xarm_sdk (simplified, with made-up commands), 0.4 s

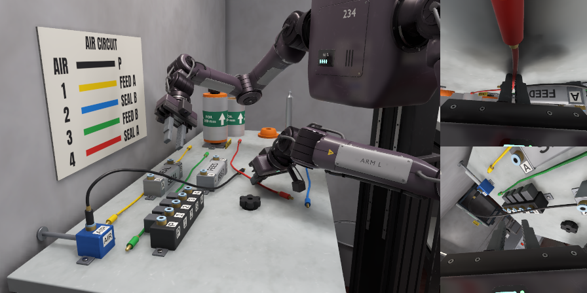R 487 -163 148, 31 75 -59, -80 -13 -58, 27. L 256 -150 15, 10 -73 -68, 99 13 0, 5. Base. Camera 700 656 356, -37 -89 -26, -92 38 -1
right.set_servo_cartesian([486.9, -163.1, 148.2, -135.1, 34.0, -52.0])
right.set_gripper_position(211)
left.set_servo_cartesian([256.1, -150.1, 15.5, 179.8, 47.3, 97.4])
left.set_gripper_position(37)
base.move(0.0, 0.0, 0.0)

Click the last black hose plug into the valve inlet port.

right.set_servo_cartesian([488.1, -164.3, 147.5, -135.1, 34.1, -52.0])
left.set_servo_cartesian([257.0, -149.9, 25.8, 179.6, 46.8, 95.7])
left.set_gripper_position(0)
base.move(0.2, 0.0, 0.0)
